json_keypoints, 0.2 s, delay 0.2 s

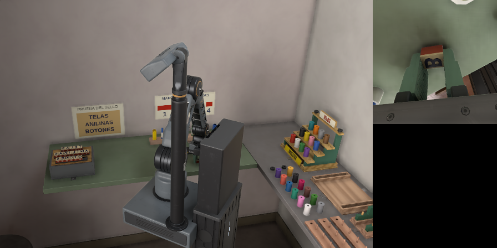R 86 -350 23, 0 1 -100, -99 -13 0, 23. Base. Camera -564 1139 1095, 39 -79 -47, -89 -45 3
{"arm": {"points": [86.1, -351.2, 142.8, 107.8, -347.2, 22.9, 65.1, -352.7, 22.7]}, "base": [0.0, 0.0, 0.000]}

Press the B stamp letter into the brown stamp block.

{"arm": {"points": [124.3, -322.6, 182.0, 134.0, -318.4, 62.0, 114.9, -324.5, 62.0]}}
